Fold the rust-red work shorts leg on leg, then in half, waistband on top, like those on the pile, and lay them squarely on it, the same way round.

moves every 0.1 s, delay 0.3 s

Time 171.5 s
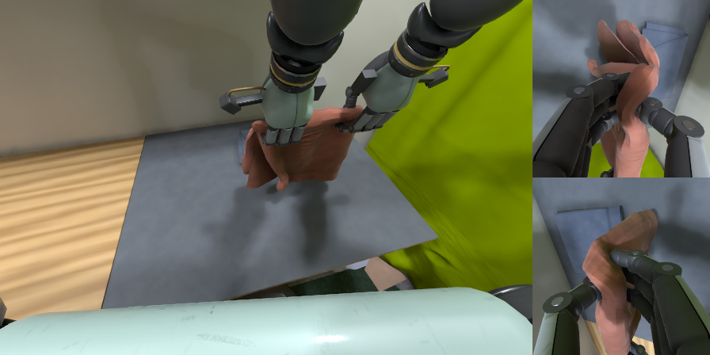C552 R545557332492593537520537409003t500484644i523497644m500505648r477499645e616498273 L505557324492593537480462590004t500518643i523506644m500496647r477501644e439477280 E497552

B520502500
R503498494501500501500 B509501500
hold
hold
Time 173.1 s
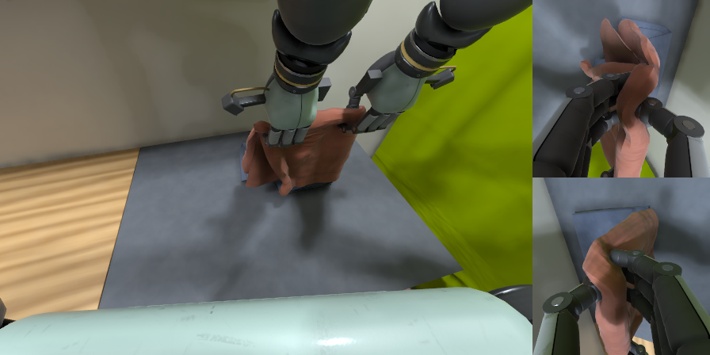C552 R546556331492593537520538409003t500484644i523497644m500505648r477499645e619498271 L506557322492593537480462590004t500518643i523506644m500496647r477501644e442476278 E497552

hold
hold
hold
hold
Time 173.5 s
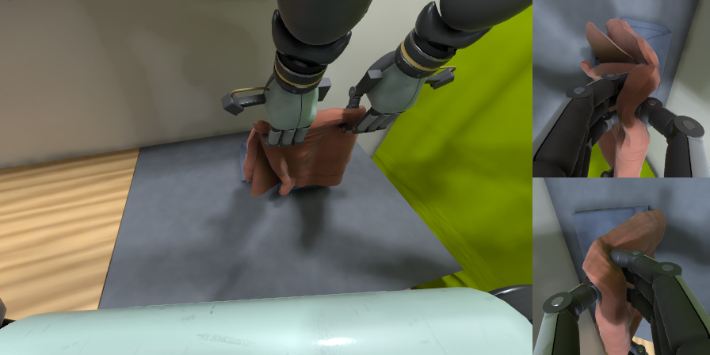C552 R546556331492593537520538409003t500484644i523497644m500505648r477499645e619498271 L506557322492593537480462590004t500518643i523506644m500496647r477501644e442476278 E497552

hold
hold
hold
hold
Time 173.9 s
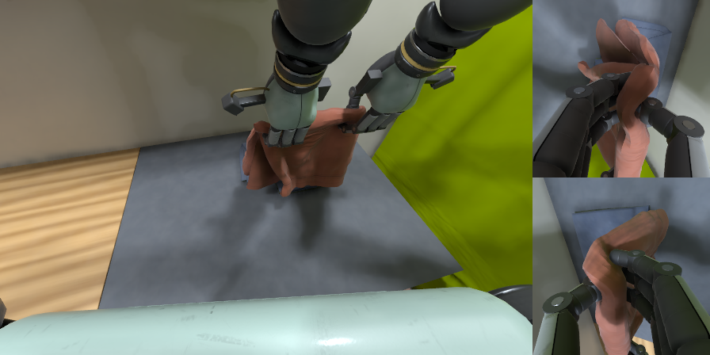C552 R546556331492593537520538409003t500484644i523497644m500505648r477499645e619498271 L506557322492593537480462590004t500518643i523506644m500496647r477501644e442476278 E497552

hold
hold
hold
hold
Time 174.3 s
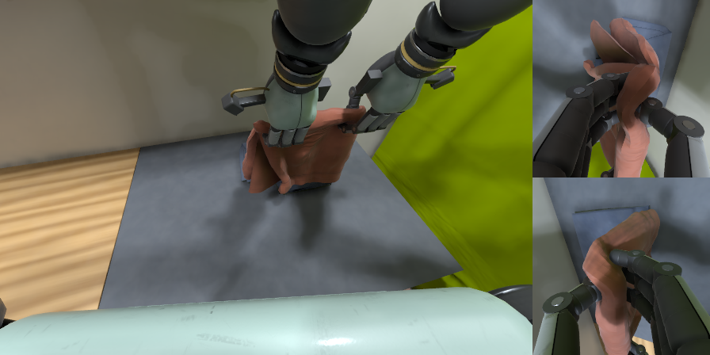C552 R546556331492593537520538409003t500484644i523497644m500505648r477499645e619498271 L506557322492593537480462590004t500518643i523506644m500496647r477501644e442476278 E497552

hold
hold
hold
hold
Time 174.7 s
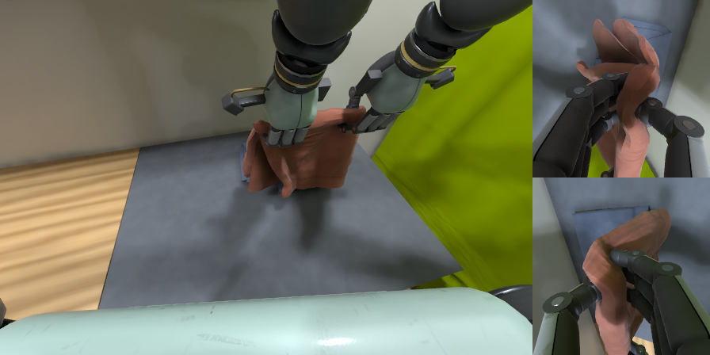C552 R546556331492593537520538409003t500484644i523497644m500505648r477499645e619498271 L506557322492593537480462590004t500518643i523506644m500496647r477501644e442476278 E497552

hold
hold
hold
hold
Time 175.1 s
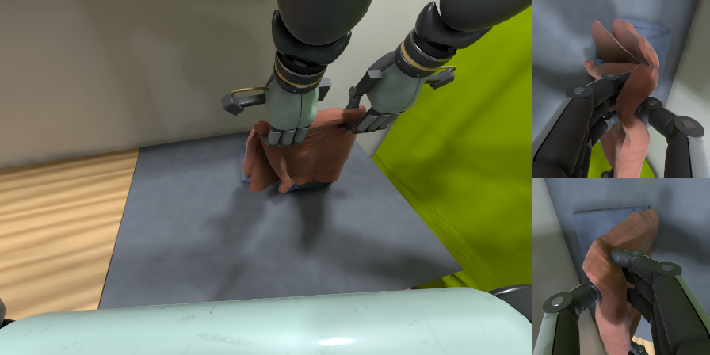C552 R546556331492593537520538409003t500484644i523497644m500505648r477499645e619498271 L506557322492593537480462590004t500518643i523506644m500496647r477501644e442476278 E497552

hold
hold
hold
hold
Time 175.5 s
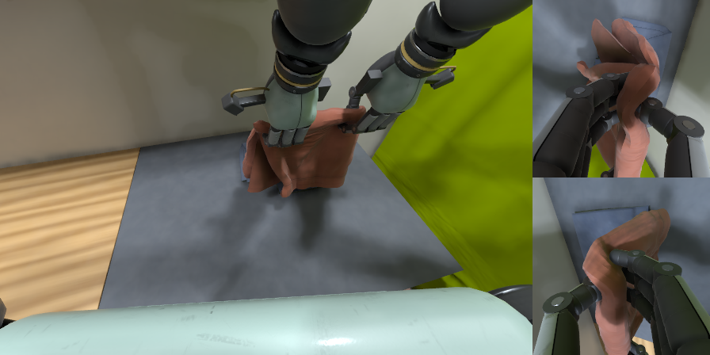C552 R546556331492593537520538409003t500484644i523497644m500505648r477499645e619498271 L506557322492593537480462590004t500518643i523506644m500496647r477501644e442476278 E497552

hold
hold
hold
hold
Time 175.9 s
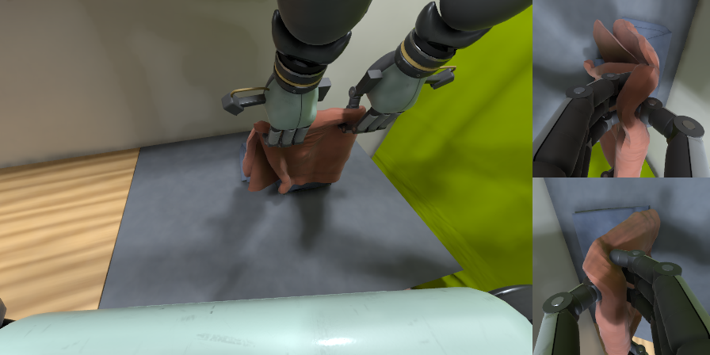C552 R546556331492593537520538409003t500484644i523497644m500505648r477499645e619498271 L506557322492593537480462590004t500518643i523506644m500496647r477501644e442476278 E497552

hold
hold
hold
hold
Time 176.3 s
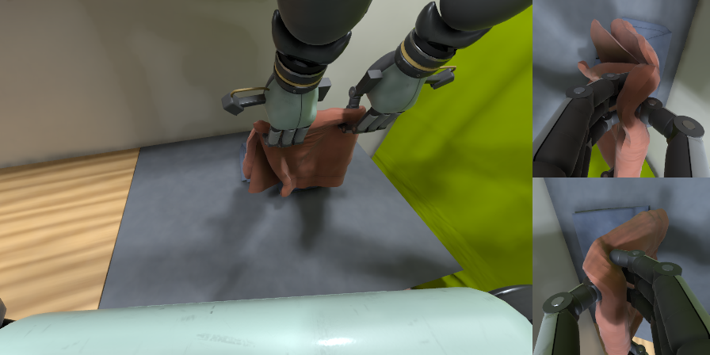C552 R546556331492593537520538409003t500484644i523497644m500505648r477499645e619498271 L506557322492593537480462590004t500518643i523506644m500496647r477501644e442476278 E497552

hold
hold
hold
hold
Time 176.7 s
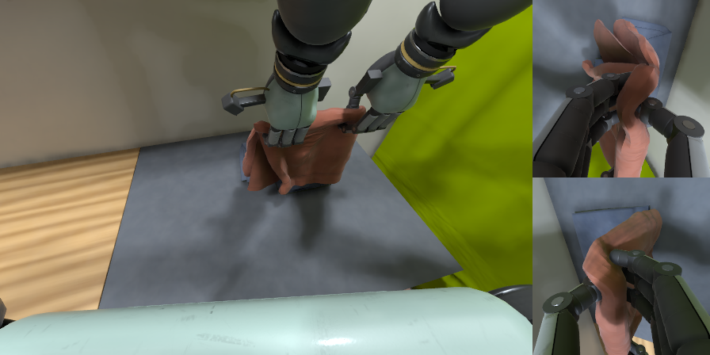C552 R546556331492593537520538409003t500484644i523497644m500505648r477499645e619498271 L506557322492593537480462590004t500518643i523506644m500496647r477501644e442476278 E497552

hold
hold
hold
hold
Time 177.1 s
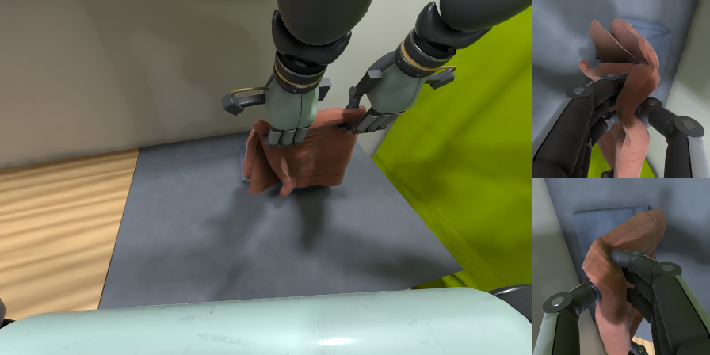C552 R546556331492593537520538409003t500484644i523497644m500505648r477499645e619498271 L506557322492593537480462590004t500518643i523506644m500496647r477501644e442476278 E497552

hold
hold
hold
hold
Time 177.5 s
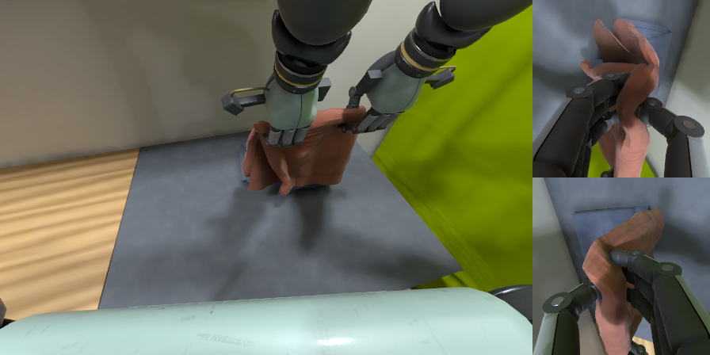C552 R546556331492593537520538409003t500484644i523497644m500505648r477499645e619498271 L506557322492593537480462590004t500518643i523506644m500496647r477501644e442476278 E497552

hold
hold
hold
hold
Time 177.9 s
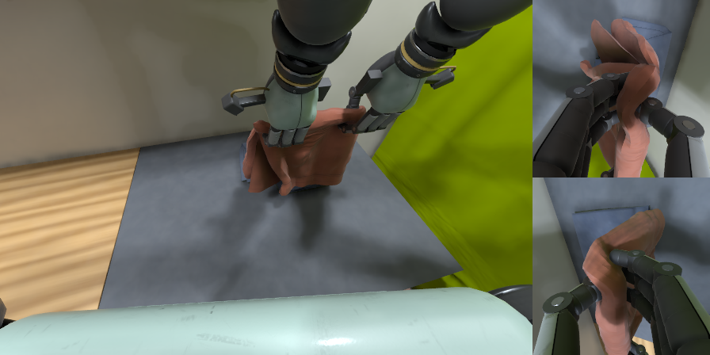C552 R546556331492593537520538409003t500484644i523497644m500505648r477499645e619498271 L506557322492593537480462590004t500518643i523506644m500496647r477501644e442476278 E497552

hold
hold
hold
hold
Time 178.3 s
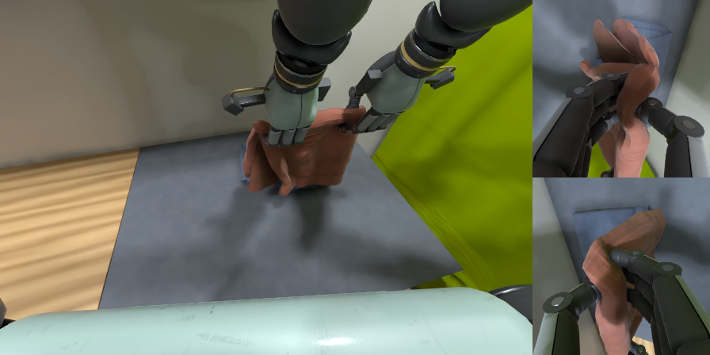C552 R546556331492593537520538409003t500484644i523497644m500505648r477499645e619498271 L506557322492593537480462590004t500518643i523506644m500496647r477501644e442476278 E497552

hold
hold
hold
hold
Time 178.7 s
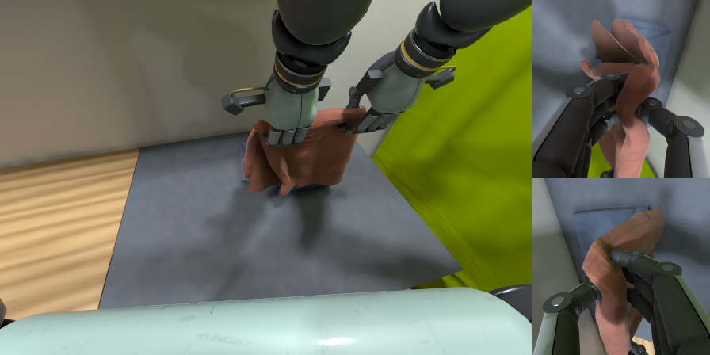C552 R546556331492593537520538409003t500484644i523497644m500505648r477499645e619498271 L506557322492593537480462590004t500518643i523506644m500496647r477501644e442476278 E497552

hold
hold
hold
hold
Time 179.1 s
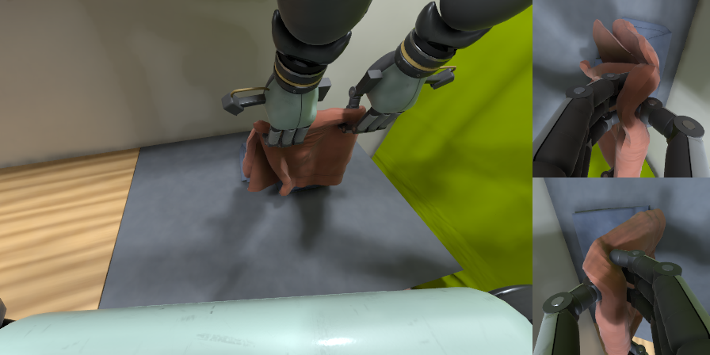C552 R546556331492593537520538409003t500484644i523497644m500505648r477499645e619498271 L506557322492593537480462590004t500518643i523506644m500496647r477501644e442476278 E497552

hold
R503501491e497495497 L504501491e498497495
R506503483500500500500e500493490 L506503483e499494489
R507504479e502496491 L507504480500500500500e499495492
R506505481499500500500e502500496 L507505482e498499499
